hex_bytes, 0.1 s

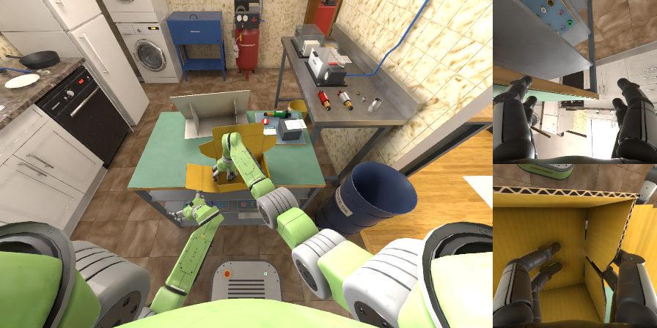R -114 726 437, -24 97 -4, -95 -24 -17, 45, tips 18 -28 145, 18 33 146, -18 33 146, -18 -29 145. L -277 736 297, -61 63 48, -62 0 -78, 126, tips 18 73 146, 18 -73 146, -18 -72 147, -18 73 146. Base. Head 0 54. Camera 1558, 0 81 58, 100 0 0

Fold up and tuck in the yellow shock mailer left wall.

80080080080080080078D8007EC7FF8008008008008008008007E78037887C277D85A82E8470008008008008008008008007F37F7800800800800800800800800
